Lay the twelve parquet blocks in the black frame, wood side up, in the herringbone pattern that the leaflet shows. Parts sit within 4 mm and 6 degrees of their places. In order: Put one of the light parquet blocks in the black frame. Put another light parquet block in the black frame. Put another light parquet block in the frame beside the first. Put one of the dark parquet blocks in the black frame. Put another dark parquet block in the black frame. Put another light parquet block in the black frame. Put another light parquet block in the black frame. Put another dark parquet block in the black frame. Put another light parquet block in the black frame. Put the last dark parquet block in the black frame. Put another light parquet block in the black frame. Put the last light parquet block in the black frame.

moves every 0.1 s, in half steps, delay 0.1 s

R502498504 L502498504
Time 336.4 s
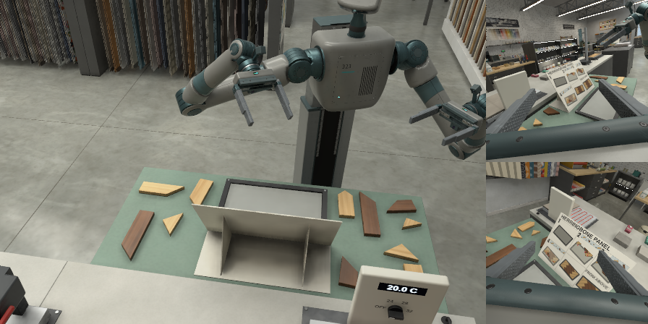C537 R526680536534550420411490456128e454708619 L651693543412507453453498588128e731758618

R502494504 L502494504
R502482504e500484500 L503484503e498486499
R503466503e500468500 L502468501e498470499
R502448501e500450500 L502450501e498452499
R503434503e498436499 L500436503e501440496
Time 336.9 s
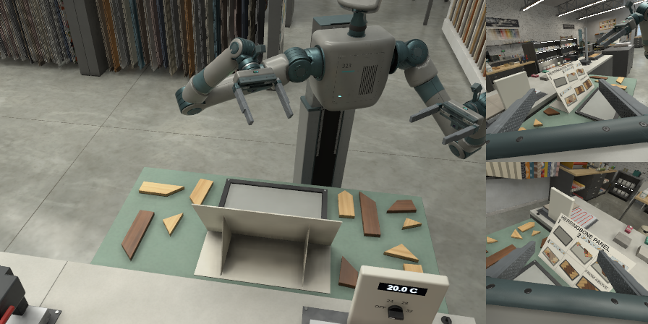C537 R526677536534550420411490456128e454705618 L651690543412507453453498588128e731754617

R502428504e497428497 L502428504e502434494
R502428504e497428497 L502428504e502434494
R500434503e498434499 L503434503e501438496
R500438503e500438500 L503438503e500442497
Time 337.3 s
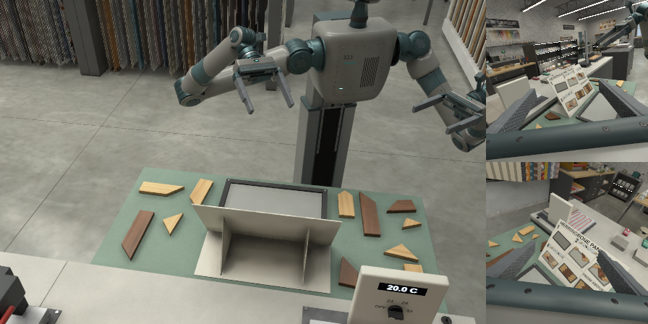C537 R526667536534550420411490456128e453694618 L651680543412507453453498588128e732744616

R502440504e500442500 L502442501e498444499
R503440503e500440500 L500440503e500442500
R503440503e500440500 L500440503e499442502
R503438503e500438500 L502438504e499440502
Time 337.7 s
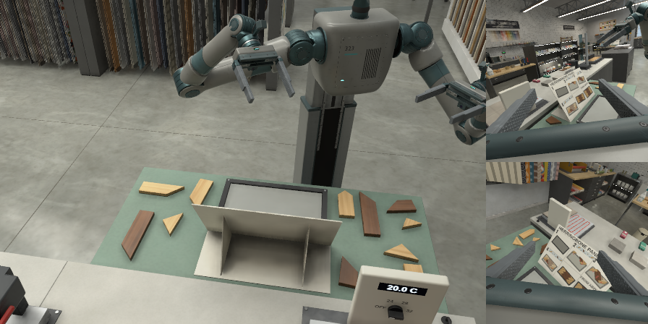C537 R526657536534550420411490456128e453685618 L651671543412507453453498588128e732735616

R502438504e500440500 L502440504e499442502
R502446504e502448501 L502446504e498446506
R502458504e503462503 L502460504e495458509
Re501476506
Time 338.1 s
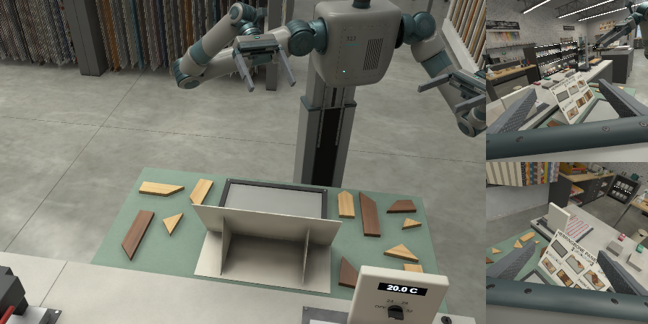C537 R526649536534550420411490456128e454677618 L651662543412507453453498588128e731726617

hold
hold
hold
hold
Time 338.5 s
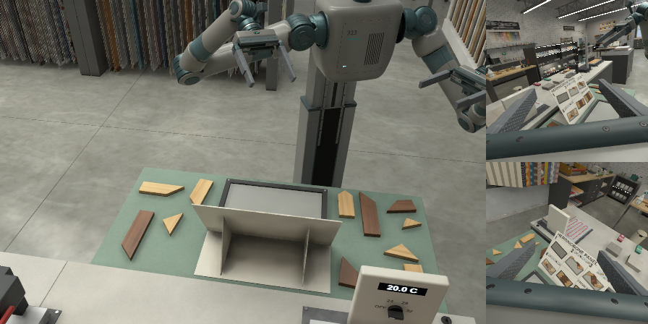C537 R526647536534550420411490456128e454675619 L651660543412507453453498588128e731725618

B500499498
B498492488
B494481472
B491470455
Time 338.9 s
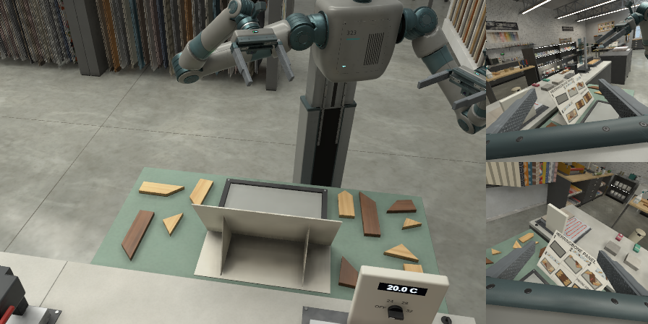C537 R520646539530550419409490459128e448675625 L645660542410507456456498590128e726725614

B488461442
B486455433
B484453430
B485455432
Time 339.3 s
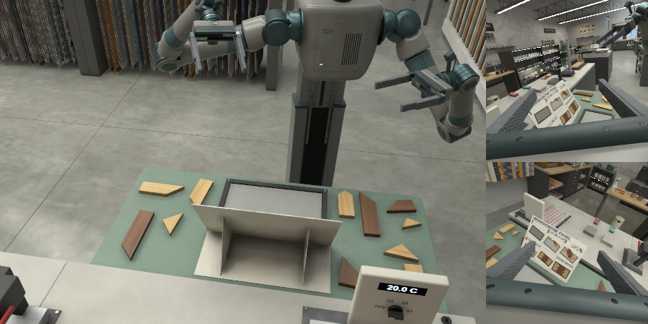C537 R476647561516550415403491476128e425675657 L600660540404507474473498596128e695725596

B486460439
B489468450
B493478465
B497490483
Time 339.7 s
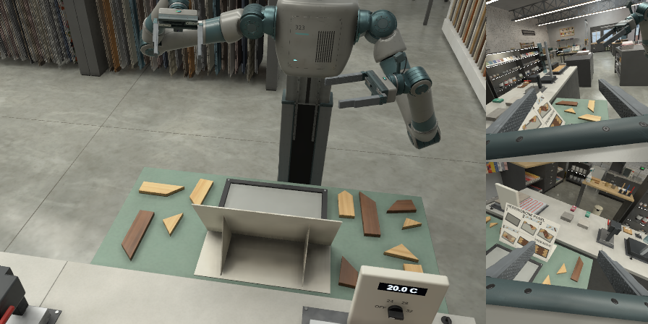C537 R447647584503549413401491491128e410675687 L566660546401507488488498599128e669725587

hold
hold
hold
hold
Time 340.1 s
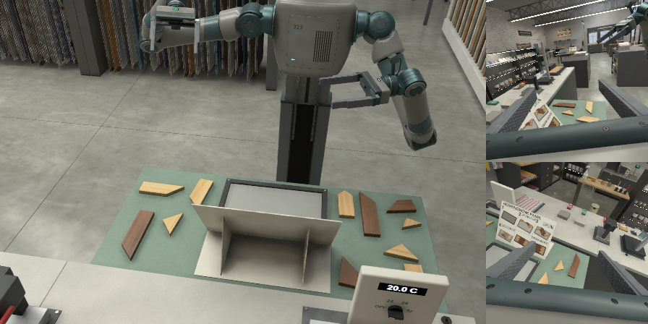C537 R448646584502550413401490491128e409675688 L567660545401507488488498599128e668725586

hold
hold
hold
hold
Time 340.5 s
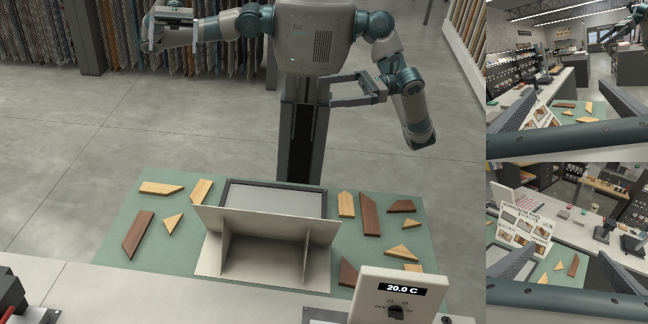C537 R446647585503550413401490492128e410675688 L565660546401507489488498599128e667725586

R500514497500500500460 L509516495501498498460
R491534492501502498460 L513536487503494497460
R474562481504502498460 L523562472505488494460
R463582470506504499487 L534584455510482490485
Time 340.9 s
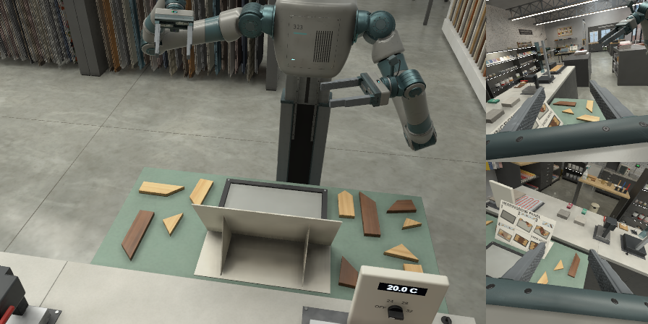C537 R445651583502550414401491492079e411679689 L567664544401509486486497599083e669727589

R448598456507506498500 L549600437514476486500
R436606446508508499500 L561610421517470483500
R425608437510508498500e514532511 L571610409518464481500
R419606432511510499500e505510507 L576608402519462479500
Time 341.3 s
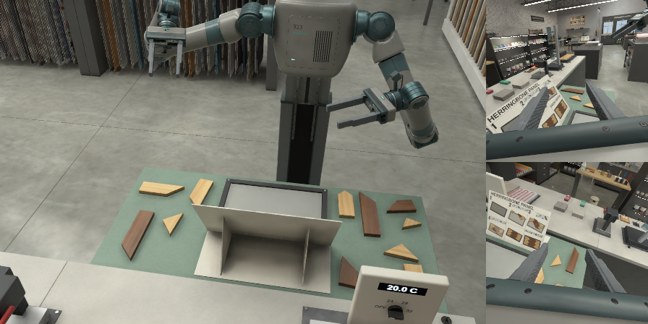C537 R436667575500554416400492495076e414688690 L575680533405518474472491595077e675729597

R413602430513510497500 L580604398522460476500
R408598426513510497500 L581600396522458476500e522494510
R405594423513510497500 L586594394523458475500e516490500
R404590422513512497500 L587592393523456475500
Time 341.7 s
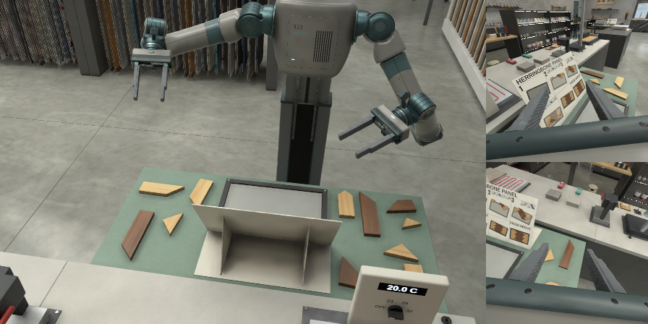C537 R422683564498560420400495499076e413686690 L587696517416533457451485586077e680729600

R402586421513512497500 L588586394523456475500
R404582422513512497500 L586584397522458476500
R409574429510510498500 L581574406520460478500
R415564436508510499500e485462442 L572568417518464481500
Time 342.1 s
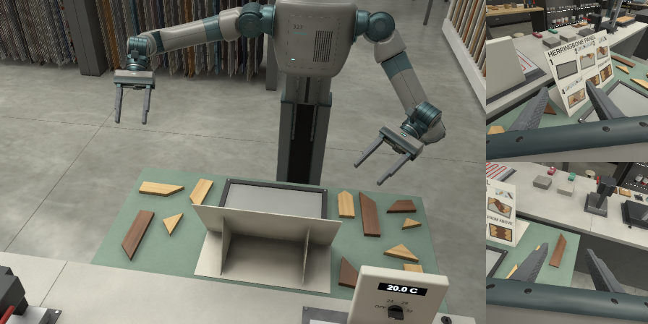C537 R408697551495566425400497504076e409675683 L600710500432548445431483571077e681726597

R420558443508510499500e500516430 L570560423517466483500
R418560439508510499500e512556409 L571564421518466481500
R414568431510510498500 L578572414519464479500
R412576424511510496500 L583578407522460476500
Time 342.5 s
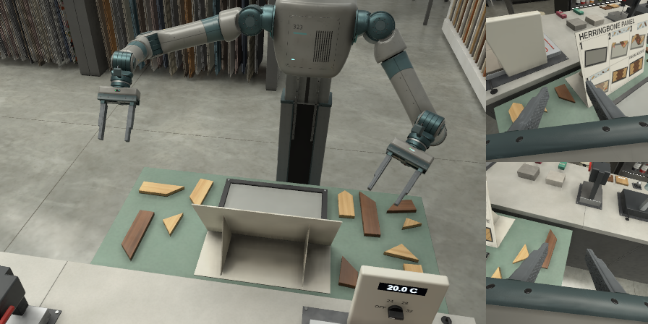C537 R395707541492569428400498508076e410680672 L610720487447560440418484555077e679724593

R410582420513510497500 L588586404522458476500
R410586420513512497500 L588590404522458476500
R412590424511510499500 L588596407522460476500
R417598428511510499500 L585602411520460478500
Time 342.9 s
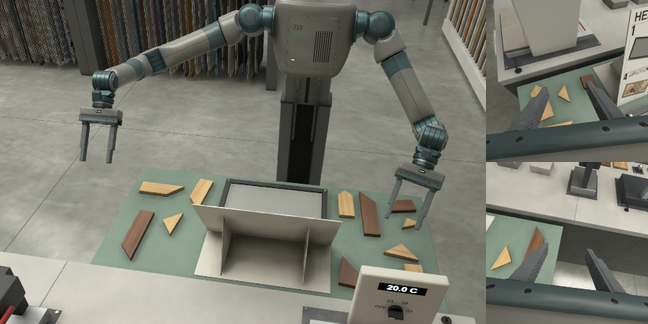C537 R380721529491574434401500513076e415688652 L623734472469573439407489535077e674720585

R422604434510510498500 L581608419519462477500
R434606444508510499500 L569610430516468480500e440486457
R447604454507508501500 L557608443513474484500e452484461
R464592468504506501500 L540596460509482489500e470482470
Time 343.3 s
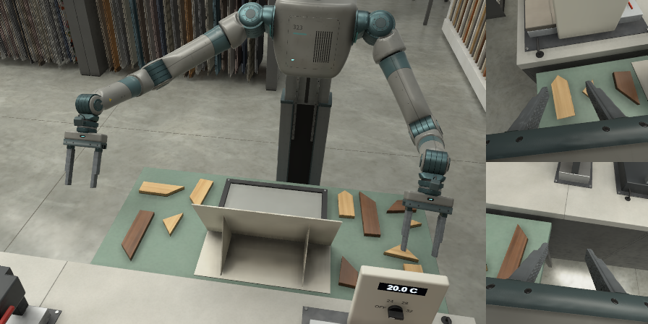C537 R369738519490578438401501517076e422690633 L635751460487581443401497517077e667717578

R477576481 L529582477506486492500e482486481
R489556491502504501500 L517560488
R494540498 L511544496
L504526498
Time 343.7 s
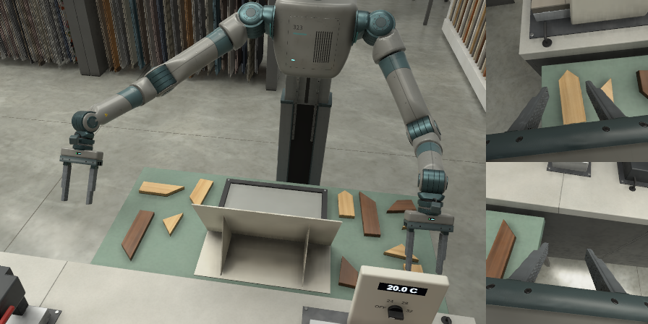C537 R366749516489579439402500519076e426691624 L638762457494583444401500511077e665716576

R499510502 L502514501
hold
R503498503
hold
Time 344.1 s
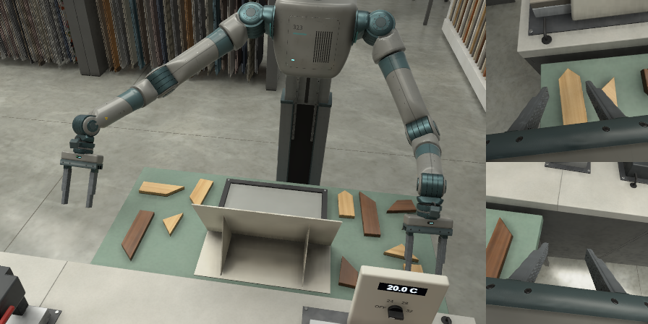C537 R365751516488579439402500519076e427691623 L638764456494583444401500511077e665716576

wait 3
R505494504
R505492507 L502496504
hold
hold
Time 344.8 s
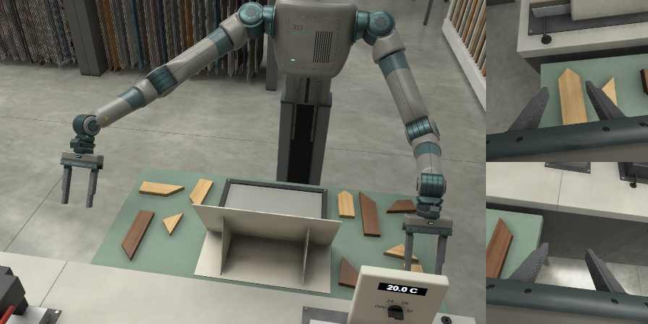C537 R366751516488579440402500519076e427691624 L638764457494583444401500511077e665716576

hold
hold
L497518503
L492534507498500499500
L489548507
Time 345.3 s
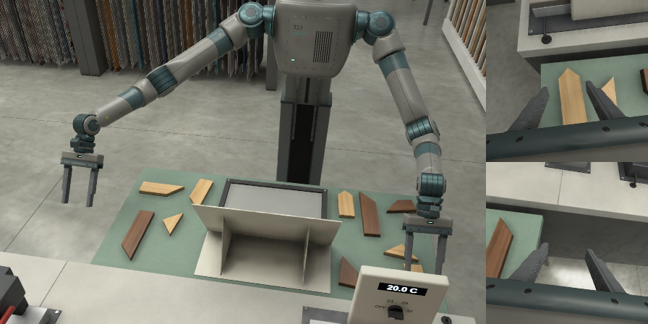C537 R366751516488579440402500519076e426691624 L638765457494583444401500511077e664717577

L493546505
L499534502
L502522501
hold
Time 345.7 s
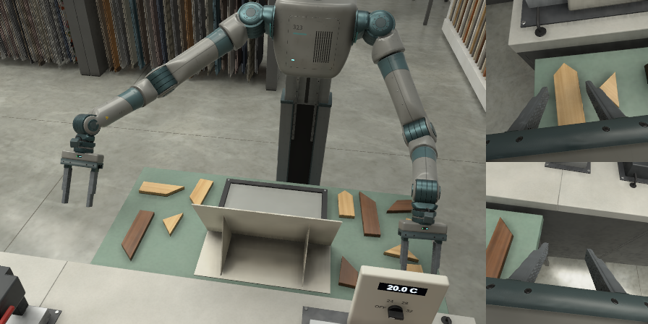C537 R366751516488579440402500519076e426691624 L636772457494583444401500511077e663719578

hold
hold
L503500503500500500473
hold
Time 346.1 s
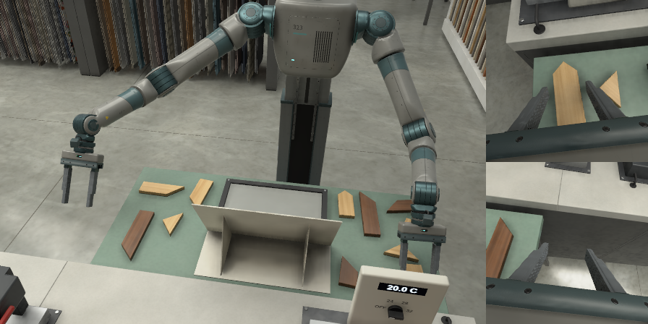C537 R366751516488579439402500519076e426691624 L636773457494583444401500511077e663719578

hold
hold
L502496504
L502482510500500500494
L505466519
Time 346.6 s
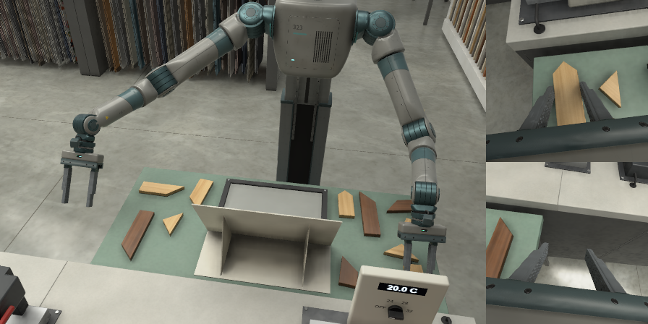C537 R366751516488579440402500519076e426691624 L636773457494583444401501511053e663719578

L502450545500502500500
L495442573500506500500
L475446601502510501500
L454452617502514501500e542532560
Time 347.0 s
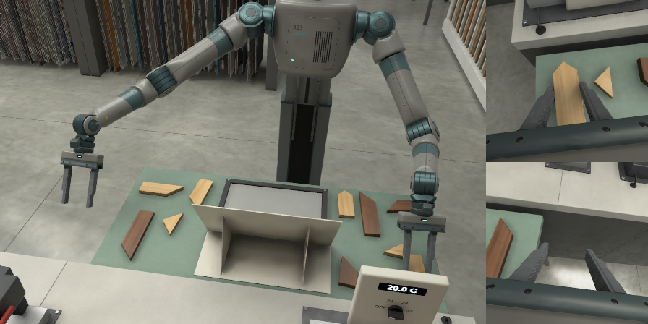C537 R366751516488579439402500519076e426691624 L636765466494583444401501513053e670721583

L429464623502518501500
L412474622500520500500
L398480616500522500500
L391484610502522501500
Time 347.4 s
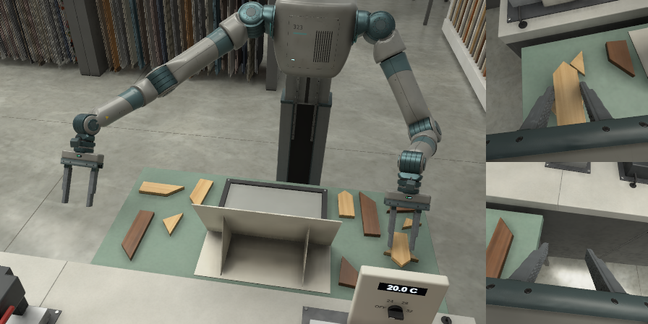C537 R366751516488579439402500519076e427691624 L624760484488582445402501522053e674727593

L383486603502524501500
L378488600502524501500
L372490595502524501500
L370492591502524501500
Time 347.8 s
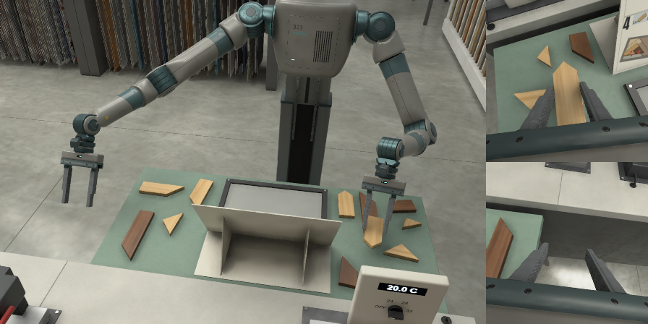C537 R366751516488579440402500519076e427691624 L605759500482583447406501534053e671731596

L368494584502524501500e438528501
L365494578500524500500
L363494574500524500500
L362494571500524500500
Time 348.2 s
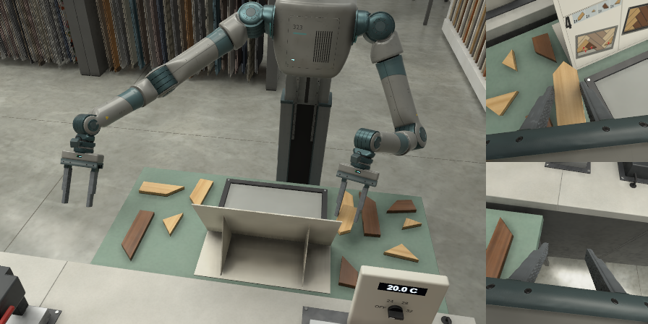C537 R366751516488579439402500519076e427691624 L584758512475583450411501545053e661735596

L361494567502524501500
L359496566500524503500
L357496562500524503500
L355498558499524502500
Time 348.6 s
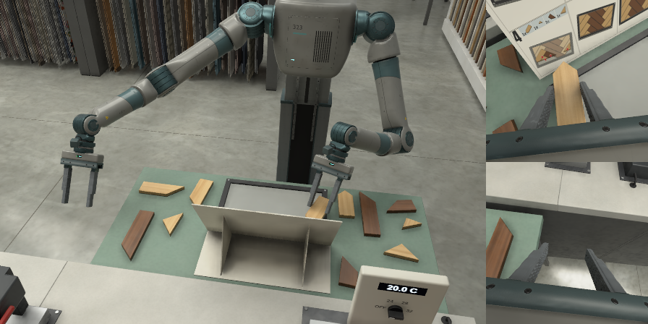C537 R366751516488579439402500519076e427691624 L562758522469583454417500556053e649738594

L355498552500524500500
L353498551500524500500e411486467
L353500545502524501500e411480464
L352500543500524503500e417468453
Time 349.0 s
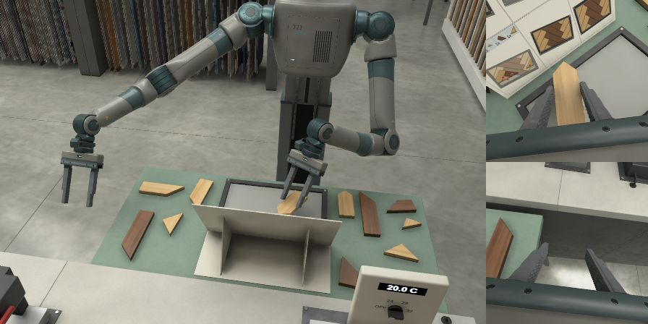C537 R366751516488579439402500519076e427691624 L539758529464583458425501566053e635737590

L352504537500524503500e414462454
L354508534499524502500e408462461
L361510529500524500500e406464470
L372514522500522500500e415456465
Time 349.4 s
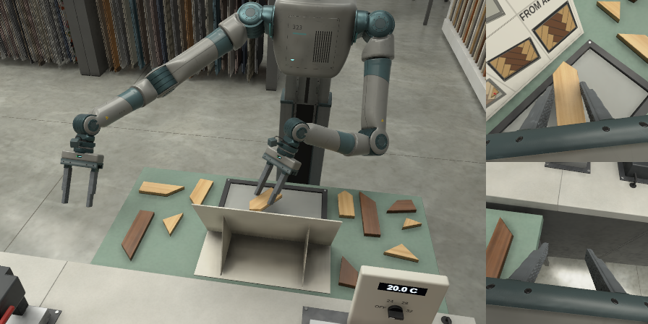C537 R366751516488579440402500519076e426691624 L516760534458583463434501575053e621731584

L393516514502518501500e429460471
L417520507500514503500e442468479
L445522504
L468520502499506502500
